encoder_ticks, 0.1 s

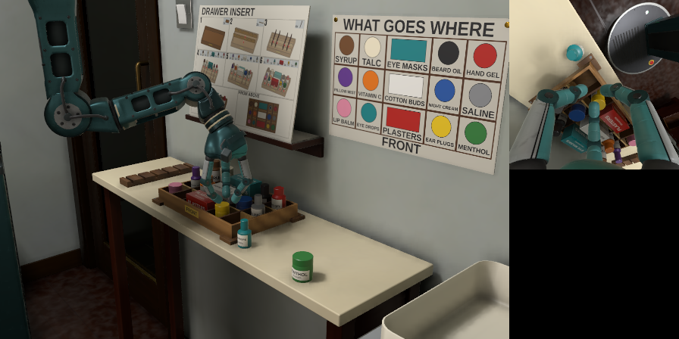R joints 11 -7 112 -25 -75 -139, 372 -102 919, -1 1 -100, -62 79 1, 25, tips 0 -21 153, 17 10 152, -18 10 152. Torso joints 826. Base. Camera -54 -1131 1335, 41 86 -31, 90 -44 -1
2175,1966,3322,1761,1200,467,25,0,-21,153,17,10,152,-18,10,152,826,0,0,2048

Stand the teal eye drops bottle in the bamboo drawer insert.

2287,2011,3283,1819,1240,353,24,0,-21,153,18,10,152,-18,10,152,826,0,0,2048
